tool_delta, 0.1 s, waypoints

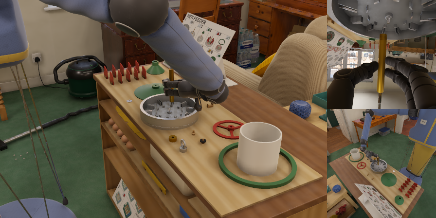R 32 560 1302, -52 24 82, -85 1 -53, 12, tips 0 -17 176, 15 17 177, -15 17 177. Base. Camera 706, 0 46 89, 100 1 0

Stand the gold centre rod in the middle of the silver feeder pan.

R518505504491495498488t500519492i500485494m500485494 B500501500
